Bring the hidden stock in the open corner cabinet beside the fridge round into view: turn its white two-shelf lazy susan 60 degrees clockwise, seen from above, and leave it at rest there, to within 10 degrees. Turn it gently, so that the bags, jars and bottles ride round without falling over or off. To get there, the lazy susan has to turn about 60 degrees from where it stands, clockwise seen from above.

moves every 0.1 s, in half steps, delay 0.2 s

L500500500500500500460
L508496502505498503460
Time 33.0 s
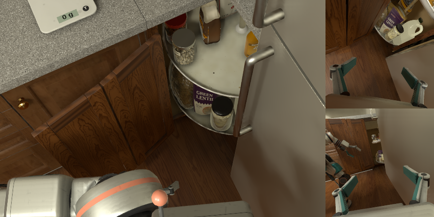C564 R561872248476507597597498524144e518824143 L468866352542573554590460484144e371770312

L522490510512494507460
L542478519523490513500
L558468531531488518460
L573458541537488521460
L583450552540488523460
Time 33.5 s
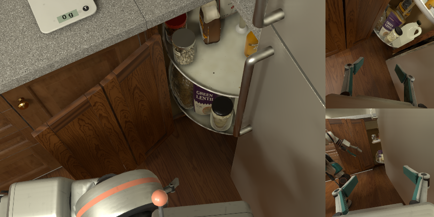C564 R561872248476507597597498524144e518824143 L473863354536569563593466484092e375779306

L592444561538488522460
L597438569536492522460
L597436576532496520462
L594434581526500519500
L591434586521504516500
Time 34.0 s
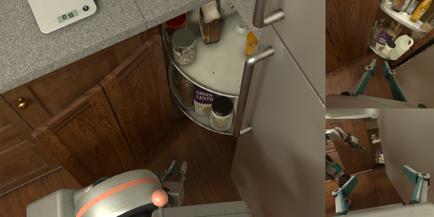C564 R561872248476507597597498524144e518824143 L491852366521555581598485484000e394806298

L589434590515506513500
L587436593509510512500
L586438597504514509500
L584440600498520508500e573534606
L580442603492524507500
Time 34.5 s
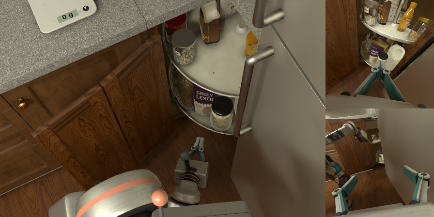C564 R561872248476507597597498524144e518824143 L509840384520549585598497479000e414821309

L576446601486528504500
L569450597480530503500
L558458584479528500500
L545468567481524501500
L530480545486518501500
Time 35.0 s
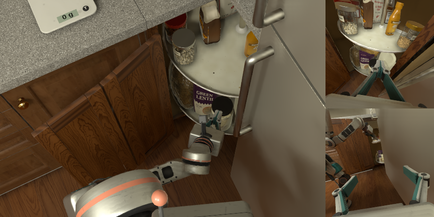C564 R561872248476507597597498524144e518824143 L523829403532557576593497463000e427823332

L519488527491512500500
L510494515494508499500
hold
hold
hold
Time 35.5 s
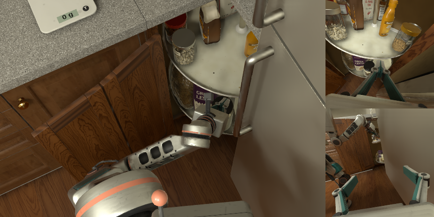C564 R561872248476507597597498524144e518824143 L528827410539562569589494455000e429821341

L500500500
hold
L501504503
L507518513
L511534525
L518540533
L520538534
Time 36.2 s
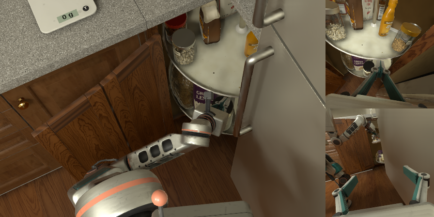C564 R561872248476507597597498524144e518824143 L528827410539562568589494455000e429821342

L517530530
L511522525
L499514518500498500500
L488508514500494500500
L471506516502490501500
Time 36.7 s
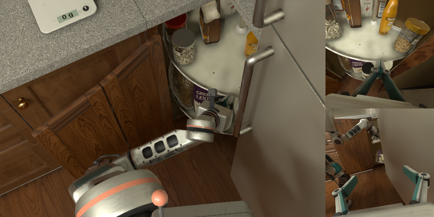C564 R561872248476507597597498524144e518824143 L531834417539562568589494455000e430819345

L452508519502486501500e482504478
L437508526502482501500e475502475
L425508531503480499500e472500473
L419508537503478499500
L417508541503476499500
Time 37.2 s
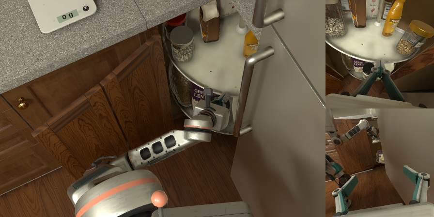C564 R561872248476507597597498524144e518824143 L525834419534561571592494461000e427820342

L418506543502476501500
L419506546502476501500
L423506551502476501500
L429506552503476499500
L439506551503478499500e497502494
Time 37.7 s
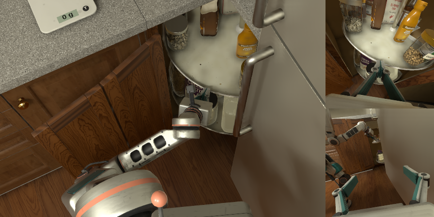C564 R561872248476507597597498524144e518824143 L509834425524560577597494475000e421819338

L452506544503482499500e502502497
L465506538501486498500e503502499
L477506528e503500502
L488506521e502500504
L498506512500498500500e502500504
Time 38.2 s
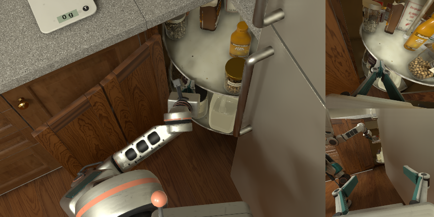C564 R561872248476507597597498524144e518824143 L498834433514558580599495487000e420819337

hold
hold
hold
L502498497
L503492486
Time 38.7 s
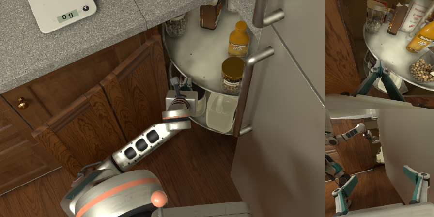C564 R561872248476507597597498524144e518824143 L496834434512558580599495488000e420819337

L518486464498506499500
L534482444498512499500
L560484431497522501500
L581490426497528501500e510506499
L597494433497532501500e521506512
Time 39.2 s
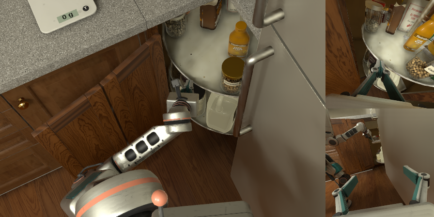C564 R561872248476507597597498524144e518824143 L499832428516559579599494485000e420819335

L609500442496534500500e531506522
L611504457495532502500
L611506471495530502500
L594512484497526501500
L574514498497520501500
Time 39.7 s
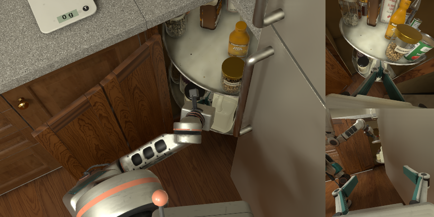C564 R561872248476507597597498524144e518824143 L519832417531561573593495465000e426821340

L547514506
L528514511
L507512513500500500500
L490508513501498498500
L472506514501492498500
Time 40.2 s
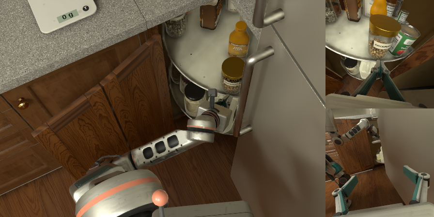C564 R561872248476507597597498524144e518824143 L531834416538562569589495455000e431820345

L452506519501488498500e479500481
L437508526502482501500
L425508531502480501500
L419508537502478501500
L416506540503476499500
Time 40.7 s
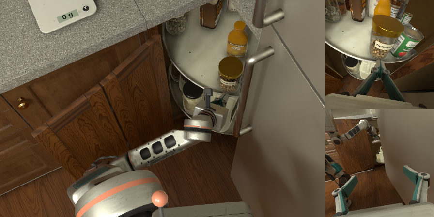C564 R561872248476507597597498524144e518824143 L526834418536561571591493459000e428820343

L416506542503476499500
L419506546503474499500
L423506551502476501500e488500484
L428506551502476501500
L437504550502480501500
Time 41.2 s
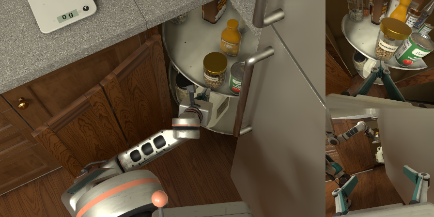C564 R561872248476507597597498524144e518824143 L509834425524559577596494474000e421819338

L449506545503482499500
L463504537503486499500
L474504529501490498500
L486504520
hold
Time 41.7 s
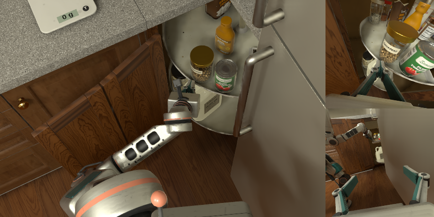C564 R561872248476507597597498524144e518824143 L498834432515558580599495486000e420819337

hold
hold
L503496495501498498500
L502486480
L505470450500496500500
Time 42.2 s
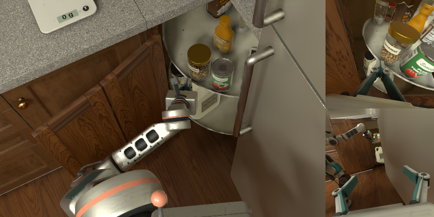C564 R561872248476507597597498524144e518824143 L496834434513559580599494488000e420819337

L507456423497494501540
L519448405497492501540e554538445
L530448398497490501540e577544440
L540450401497488501540e601546440
L548456408496488500540
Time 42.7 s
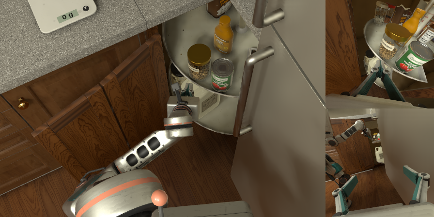C564 R561872248476507597597498524144e518824143 L498828422511559580599494491007e426824329

L550462420496488500540
L546470434496490500540
L532480456497492501540
L517490478497496501540
L507496492499498502535
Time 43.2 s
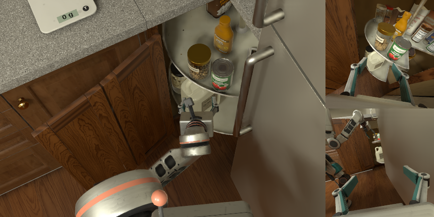C564 R561872248476507597597498524144e518824143 L507820406505561579600494498099e446830320

hold
L501500498500500500500
hold
hold
hold
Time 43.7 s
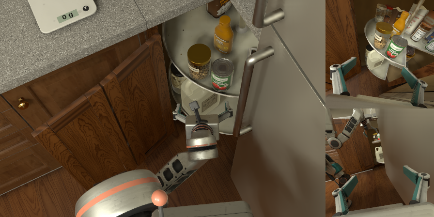C564 R561872248476507597597498524144e518824143 L509819404504561579600494500144e448830319

hold
hold
hold
hold
hold
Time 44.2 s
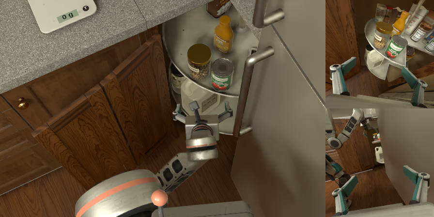C564 R561872248476507597597498524144e518824143 L509819404504561579600494500144e448830319

hold
hold
hold
hold
hold
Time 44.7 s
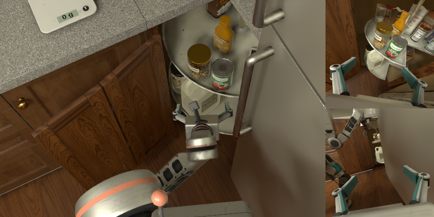C564 R561872248476507597597498524144e518824143 L509819404504561579600494500144e448830319

done
